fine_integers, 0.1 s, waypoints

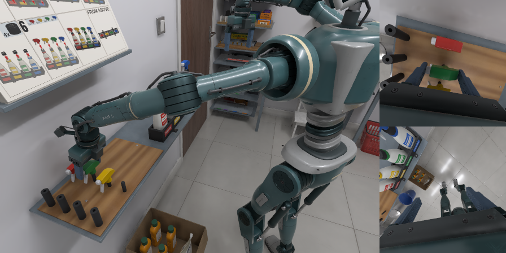R 411 69 355, 0 0 -100, 0 -100 0, 110. L 282 767 72, 19 17 -97, 64 -77 -1, 73. Base. Camera -355 739 611, 72 -41 -56, -49 -87 1
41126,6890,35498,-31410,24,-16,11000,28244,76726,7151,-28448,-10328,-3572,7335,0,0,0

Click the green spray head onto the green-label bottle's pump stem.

41105,6873,35469,-31406,23,-21,11000,28339,76351,8492,-28515,-10220,-3578,6222,22,-39,0
